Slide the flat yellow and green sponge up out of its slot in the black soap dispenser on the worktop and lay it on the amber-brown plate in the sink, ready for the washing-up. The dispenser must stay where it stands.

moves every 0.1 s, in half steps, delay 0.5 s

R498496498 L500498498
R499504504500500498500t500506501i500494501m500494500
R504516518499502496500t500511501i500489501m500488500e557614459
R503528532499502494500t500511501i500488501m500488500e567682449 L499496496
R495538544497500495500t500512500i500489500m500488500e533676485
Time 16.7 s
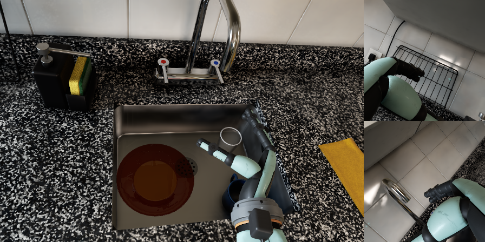C553 R528577311440498580580498560081t513490603i518589604m503590605e576530231 L397586301561513579572534439080t513510603i518411604m503411605e373637198

R472544557494500493500t500511500i500489500m500488500e499646531 L500496498
R449544566492502492500t500504500i500499500m500499500e478624560
R430538566490502492500t501514499i500492499m500495499e463608574
R419530561489504494500t500504500i500497500m500497500
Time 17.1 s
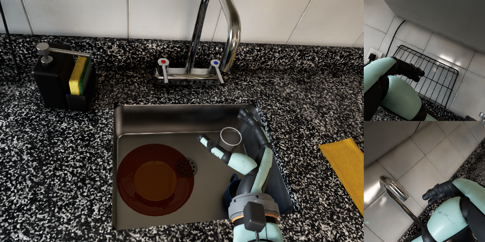C553 R529580314441500581581497559070t513498605i518580606m503581605e582541227 L396586301561513578572534439080t513510603i518411604m503411605e373637198

R415522553489504494500t500508499i500494499m500495499
R412516548487504497500t500497500i500501500m500498500
R409512544485506499500t500497500i500501500
R407512541485506499500
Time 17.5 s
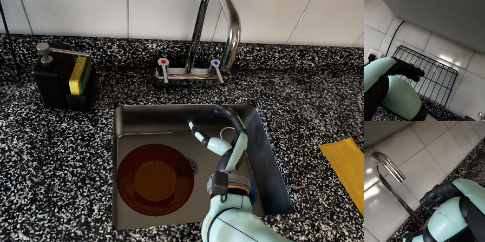C553 R522590327442506581581496558051t513508605i518571606m503572605e584575231 L397586301561513579572534439080t513510603i518411604m503411605e373637198

R405512541484508501500
R406514539482508504500
R408516536483508506500
R410516536481508506500
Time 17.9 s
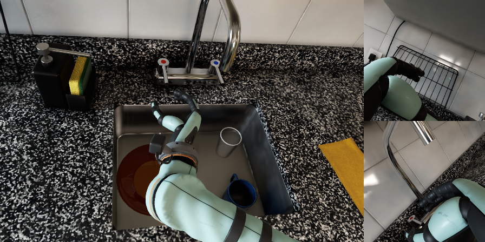C553 R504595340446515583583499555040t513514604i518566605m503567605e571593249 L397586301561513579572534439080t513510603i518411604m503411605e373637198

R417518534481508506500
R429522530485506507500e419496534
R446522524491504506500
R463516518
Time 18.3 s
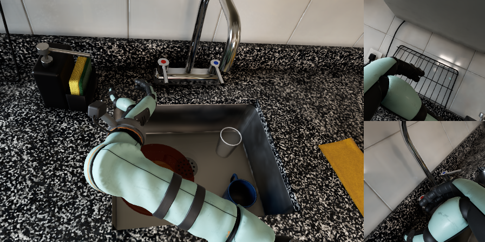C553 R483600350450525583587507550043t513512604i518567605m503567605e551600267 L397586301561513579572534439080t513510603i518411604m503411605e373637198

R480510511
hold
R502498498500500500500
hold
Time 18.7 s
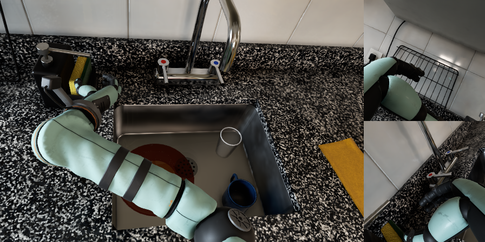C553 R466605357453532582589517543043t513512604i518567605m503567605e530601277 L396586301561513579572534439080t513510603i518411604m503411605e373637198

hold
hold
hold
R501494496
hold
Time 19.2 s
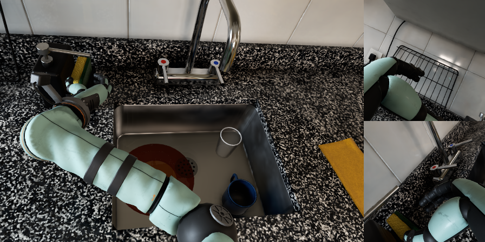C553 R462607360454533582589518543043t513512604i518567605m503567605e524601278 L396586301561513579572534439080t513510603i518411604m503411605e373637198

hold
R500496500
R492500512
R485504524500502500500
R481512525500504500500
R481520518
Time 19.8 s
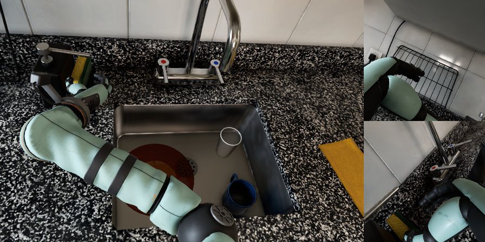C553 R462607359454533582589518543043t513512604i518567605m503567605e524601278 L396586301561513578572534439080t513510603i518411604m503411605e373637198

R490526508
R496528501
R500524498
R502516498
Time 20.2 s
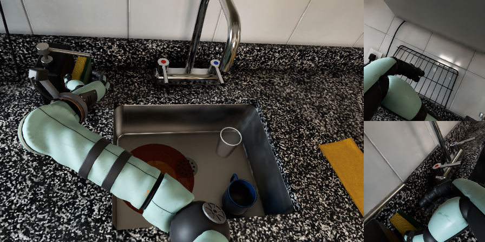C553 R460608363455533583589518542043t513512604i518567605m503567605e521601279 L397586301561513579572534439080t513510603i518411604m503411605e373637198

R502506498
hold
hold
Rt500506500i500494500m500495500
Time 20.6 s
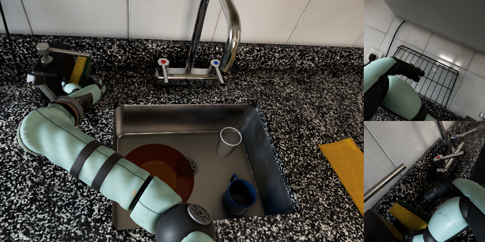C553 R457614365455533583589518541043t513512604i518567605m503567605e516603278 L396586301561513579572534439080t513510603i518411604m503411605e373637198

Rt500511500i500489500m500489500
R501498496500502500500t500512500i500488500m500489500
Rt500505500i500495500m500495500
Rt500505499i500496499
Rt501510498i500493498m500497499
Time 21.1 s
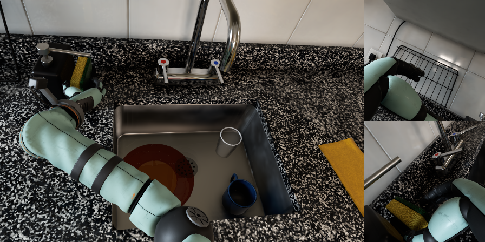C553 R457617365455533583589518541043t513511604i518567605m503567605e515604278 L396586301561513578572534439080t513510603i518411604m503411605e373637198

Rt501512497i500491498m500496499
hold
R502494498t501509498m500497499
R502492498m500497499
